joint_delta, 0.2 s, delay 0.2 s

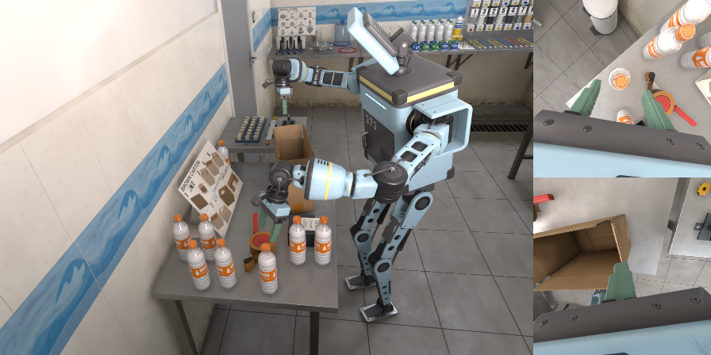R joints 81 64 -49 112 97 -107 -128, 402 -331 374, 2 17 -98, -9 -98 -17, 0. L joints 91 39 -74 65 66 -82 -139, 645 360 277, 30 10 -95, 29 -96 -1, 65. Torso joints 504. Base. Camera 771 1174 1044, -14 -82 -56, -98 21 -7

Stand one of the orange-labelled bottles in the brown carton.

R500499500499500500500501 L493499480488497532505500 B500500500
